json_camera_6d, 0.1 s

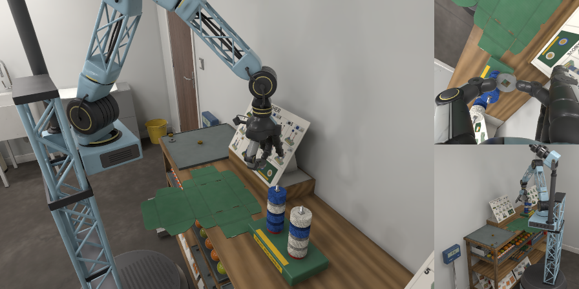R 147 62 930, 4 89 46, 59 -39 71, 35, tips 0 -31 158, 30 102 174, 0 27 160, -30 102 174. Base. Camera 740, -5 -89 -45
{"arm": {"position": [0.147, 0.062, 0.930], "rotation": [-0.810, -0.240, 0.536, 0.586, -0.392, 0.709], "gripper": 0.035, "thumb": [0.000, -0.031, 0.158], "index": [0.030, 0.102, 0.174], "middle": [0.000, 0.027, 0.160], "ring": [-0.030, 0.102, 0.174]}, "base": [0.000, 0.000, 0.000]}

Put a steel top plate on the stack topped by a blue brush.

{"arm": {"position": [0.170, 0.079, 0.884], "rotation": [-0.829, -0.226, 0.511, 0.557, -0.400, 0.728], "gripper": 0.020, "thumb": [0.000, -0.022, 0.154], "index": [0.030, 0.108, 0.170], "middle": [0.000, 0.016, 0.156], "ring": [-0.030, 0.108, 0.170]}, "base": [0.000, 0.000, 0.000]}
